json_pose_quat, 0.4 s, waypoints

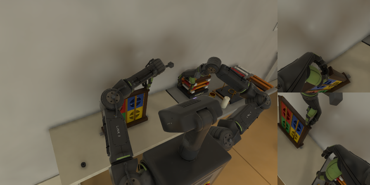R 397 -334 1061, 1 0 -100, 97 26 1, 50, tips 15 14 125, 24 79 125, 7 79 125, -10 41 66, -21 39 60. L 516 -137 1052, -1 0 -100, -100 0 1, 18, tips 15 -29 124, 23 -62 125, 6 -61 125, -10 -43 56, -22 -42 51. Base. Camera -190 346 1736, 64 -40 -66, -49 -87 5
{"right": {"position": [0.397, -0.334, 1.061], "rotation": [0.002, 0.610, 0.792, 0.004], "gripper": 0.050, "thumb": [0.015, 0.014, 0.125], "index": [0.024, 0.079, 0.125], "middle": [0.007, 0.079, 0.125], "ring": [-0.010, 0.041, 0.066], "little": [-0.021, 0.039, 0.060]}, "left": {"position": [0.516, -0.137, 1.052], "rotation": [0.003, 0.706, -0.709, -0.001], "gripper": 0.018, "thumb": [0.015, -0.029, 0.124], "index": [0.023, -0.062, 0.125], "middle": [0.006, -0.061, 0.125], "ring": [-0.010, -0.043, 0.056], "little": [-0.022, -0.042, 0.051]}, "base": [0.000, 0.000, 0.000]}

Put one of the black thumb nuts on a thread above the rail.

{"right": {"ring": [-0.010, 0.041, 0.065], "little": [-0.021, 0.039, 0.059]}, "left": {"position": [0.518, -0.138, 1.051], "gripper": 0.003, "thumb": [0.016, -0.039, 0.122], "index": [0.022, -0.056, 0.123], "middle": [0.006, -0.058, 0.124]}}
